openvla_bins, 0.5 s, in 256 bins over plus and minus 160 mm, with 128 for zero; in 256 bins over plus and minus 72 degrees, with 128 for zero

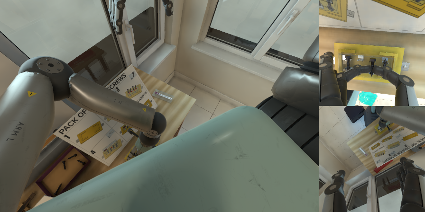R -41 -233 331, -1 48 88, -90 38 -22, 126, tips 0 -75 145, 23 74 147, 0 74 147, -23 74 147. L -80 207 666, -20 44 88, 57 -68 47, 1, tips 0 11 129, 23 -91 138, 0 -8 131, -23 -91 138. Camera 709, 0 -49 -87

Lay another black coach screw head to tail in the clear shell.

128 128 128 128 128 128 255 128 128 128 128 128 128 128 128 128 128 128 128 127 130 132 128 128 128 1 128 128 128 128 128 128 128 128 128 128 128 128
